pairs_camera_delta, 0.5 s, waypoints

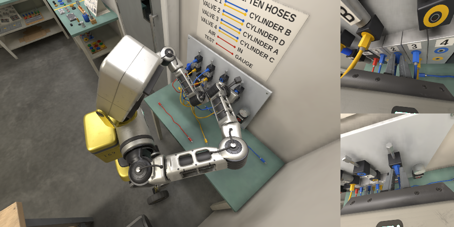R 339 -111 853, 67 -8 74, 58 67 -46, 14. L 241 -152 1074, 46 -37 81, 51 86 9, 13. Base. Camera 986, -5 -53 -84

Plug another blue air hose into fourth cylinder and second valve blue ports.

R: position x=+19 y=-10 z=+3 rotation rx=+0.2 ry=+0.3 rz=-0.2 grip=-14 | L: position x=+0 y=+1 z=-1 rotation rx=+0.0 ry=-0.1 rz=+0.0 grip=-13
